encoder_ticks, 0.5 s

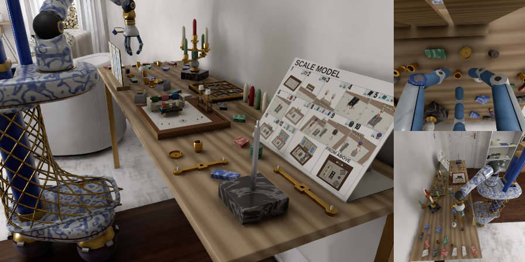R joints -61 53 -31 74 26 62 -30, 460 372 908, 0 -1 -100, 53 85 -1, 41, tips 0 -28 147, 25 14 147, -25 14 147. Torso joints 537. Base. Camera 70 -1481 1231, 36 84 -40, 92 -39 0
1350,2647,1700,2890,2348,2749,1705,41,0,-28,147,25,14,147,-25,14,147,537,0,0,2048

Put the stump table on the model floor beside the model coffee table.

1338,2807,1721,2600,2364,2855,1832,42,0,-28,147,25,14,147,-25,14,146,538,0,0,2048
